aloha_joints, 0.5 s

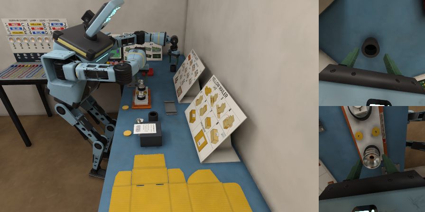R joints 116 1 -85 96 -91 95 -11, 402 79 115, 0 0 -100, -96 -27 0, 59. L joints 122 58 -101 51 -84 86 53, 568 586 86, 0 1 -100, -87 50 0, 73. Torso joints 401. Base. Camera 768 -1100 700, -16 82 -55, 98 20 1
[2.121, 1.007, -1.761, 0.894, -1.471, 1.496, 0.929, 0.66, 2.024, 0.020, -1.491, 1.676, -1.581, 1.652, -0.185, 0.53, 0.401, 0.000, 0.000, 0.000]

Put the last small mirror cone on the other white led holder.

[2.122, 1.007, -1.761, 0.896, -1.472, 1.497, 0.930, 0.66, 2.067, 0.173, -1.427, 1.777, -1.518, 1.710, -0.230, 0.56, 0.401, 0.000, 0.000, 0.000]
